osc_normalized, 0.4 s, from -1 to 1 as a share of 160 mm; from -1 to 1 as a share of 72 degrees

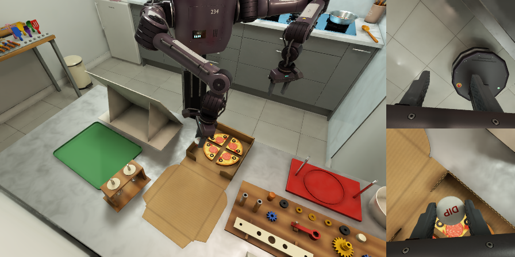R 560 -121 98, 0 -21 -98, -100 1 0, 40. L 380 307 152, 0 0 -100, 0 -100 0, 60. Base. Camera 1080 -260 750, -67 14 -73, 21 98 0

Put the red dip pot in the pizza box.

[0.004, 0.006, -0.124, 0.000, 0.000, 0.000, 0.30, 0.001, 0.002, -0.001, 0.000, 0.000, 0.000, -0.08, 0.000, 0.000, 0.000]
